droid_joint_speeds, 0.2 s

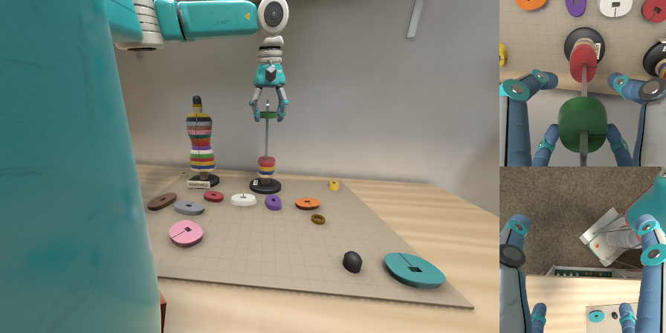R joints 138 63 -99 99 -35 113 148, 312 -222 439, -28 -20 -94, -9 98 -19, 126, tips 0 -73 123, 72 0 123, 0 72 123, -72 0 123. L joints 82 89 -69 101 -87 91 -143, 461 466 251, 14 15 -98, -98 -11 -16, 72, tips 0 42 123, 42 0 123, 0 -44 123, -44 0 123. Torso joints 444. Base. Head 56 18. Camera 129 77 261, 54 78 -31, 82 -57 0

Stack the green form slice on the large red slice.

[0.00, 0.00, 0.00, -0.01, 0.00, 0.00, 0.00, 0.00, 0.000, 0.000, 0.000, 0.000, 0.000, 0.000, 0.000, 0.000, 0.000, 0.000, 0.000, 0.000, 0.02, 0.09, -0.36, 0.59, -0.68, -0.36, 0.53, 0.55, 0.000, 0.000, 0.000, 0.000, 0.000, 0.000, 0.000, 0.006, 0.000, 0.000, 0.000, 0.000, -0.002, 0.000, 0.000, 0.00, 0.00, 0.00]
